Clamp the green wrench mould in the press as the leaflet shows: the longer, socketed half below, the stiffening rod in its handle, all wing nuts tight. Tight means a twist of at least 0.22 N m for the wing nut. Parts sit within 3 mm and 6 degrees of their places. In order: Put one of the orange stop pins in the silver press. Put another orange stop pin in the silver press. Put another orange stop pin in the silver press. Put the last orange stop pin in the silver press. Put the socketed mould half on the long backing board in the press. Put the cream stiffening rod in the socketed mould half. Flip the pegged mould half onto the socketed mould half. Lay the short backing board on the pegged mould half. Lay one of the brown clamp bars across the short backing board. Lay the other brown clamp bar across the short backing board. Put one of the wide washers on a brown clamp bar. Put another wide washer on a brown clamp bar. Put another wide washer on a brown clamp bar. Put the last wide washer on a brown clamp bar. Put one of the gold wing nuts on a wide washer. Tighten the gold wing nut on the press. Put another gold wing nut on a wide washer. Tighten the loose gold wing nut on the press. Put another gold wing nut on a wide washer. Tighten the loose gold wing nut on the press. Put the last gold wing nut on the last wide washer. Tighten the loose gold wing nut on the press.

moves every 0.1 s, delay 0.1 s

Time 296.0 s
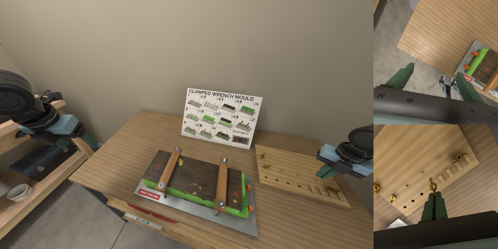C540 R629616310500600500573500432003e645554235 L411583318500598521600500499090e360551254 E500540

R457458511500484500500
R451466512500482500500
R447478513499480500500
R444487514500479500500
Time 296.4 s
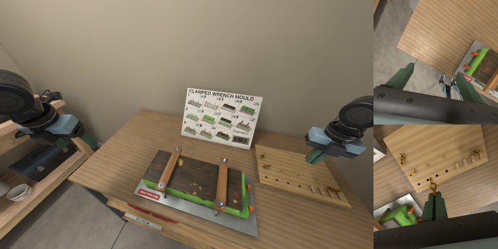C540 R610599315500600500588500453003e643552244 L411583318500598521600500499090e360551254 E500540

R442495514500478501500
R441499514500478501500e479503541
R441500513500478500500e475502542
R440500514500477500500e471502542
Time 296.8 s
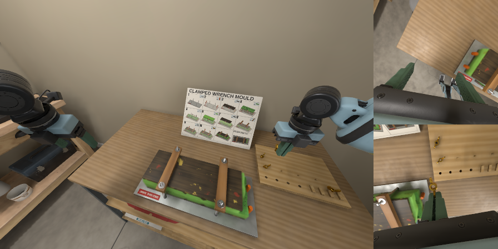C540 R584597321500600500599500484003e635554261 L411583318500598521600500499090e360551254 E500540

R440501514500478500500e467503542
R441500514500478501500e463502540
R441500514500478501500e460502537
R440499514501478501500e457500535
